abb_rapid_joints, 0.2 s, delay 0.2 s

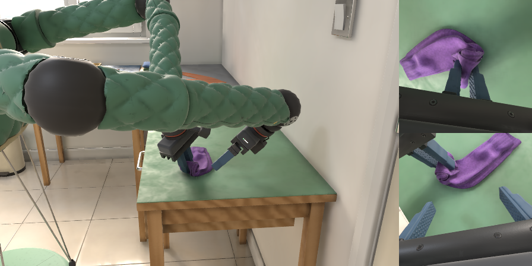R joints 91 40 -103 79 131 -95 -115, 804 -228 835, -58 33 -74, 49 87 0, 106. L joints 106 -3 -118 93 90 -78 53, 703 -208 801, 25 28 -93, -61 -70 -37, 14. Torso joints 554. Base. Camera 671 -1067 1220, 7 93 -35, 100 -8 0
T_ROB_R: MoveAbsJ [91.1,40.2,-103.3,78.6,131.3,-95.1,-115.0], vmax, fine, tool0;
T_ROB_R: g_MoveTo 106.2;
T_ROB_L: MoveAbsJ [105.6,-3.1,-117.8,93.3,90.3,-78.2,52.7], vmax, fine, tool0;
T_ROB_L: g_MoveTo 13.8;
Set_torso [554.0];
Set_base [0.0,0.0,0.0];

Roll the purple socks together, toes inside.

T_ROB_L: MoveAbsJ [103.3,1.0,-114.5,93.5,92.9,-74.9,49.2], vmax, fine, tool0;
T_ROB_L: g_MoveTo 13.1;
Set_base [0.1,-0.1,0.0];
